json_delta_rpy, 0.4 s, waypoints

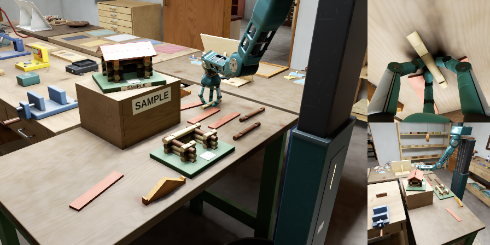R 505 -231 16, 0 0 -100, -51 86 0, 24, tips 0 -18 152, 20 12 153, -17 10 151. Base. Camera -420 984 648, 60 -67 -44, -74 -67 1

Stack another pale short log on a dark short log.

{"arm": {"position": {"x": -0.8, "y": 2.0, "z": 24.0}, "rotation": {"roll": 0.0, "pitch": 0.0, "yaw": 0.5}, "grip": 0.06, "thumb": {"thumb_x": 0.0, "thumb_y": 3.0, "thumb_z": -1.1}, "index": {"index_x": -7.0, "index_y": -3.4, "index_z": -2.8}, "middle": {"middle_x": 2.3, "middle_y": -2.0, "middle_z": -1.2}}, "base": {"forward": -0.1, "left": 0.0, "turn_left": 0.0}}
